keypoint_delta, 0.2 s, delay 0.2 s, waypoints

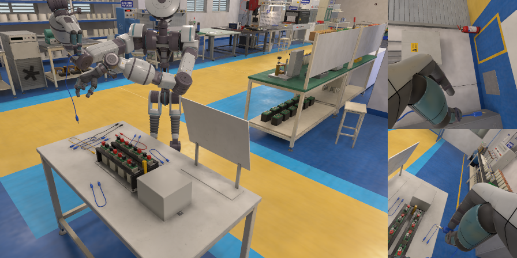R -568 259 1356, 2 100 -3, 63 -3 -78, 0, tips 20 43 154, 24 70 155, 8 55 79. L -593 498 1413, -6 63 -78, 100 0 -8, 17, tips 21 -31 154, 23 -84 155, 8 -54 93. Base. Camera 920, 1 44 90, 100 -3 0

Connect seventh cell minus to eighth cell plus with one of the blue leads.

R499500501501500500500500500t503514496i502487495m500499500 L501500501494501499503501499t500500500i500500500m500500500 B500501500
